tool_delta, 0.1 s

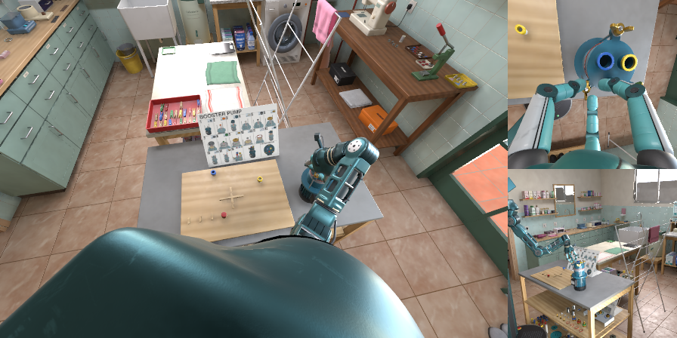R 258 643 407, 13 96 26, 95 -4 -32, 23, tips 0 -20 152, 17 10 152, -17 10 152. Base. Head 34 57. Camera 934, 0 84 54, 100 0 0

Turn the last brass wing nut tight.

R497500509500500500501t500501500i500500500m500500500 B500500500
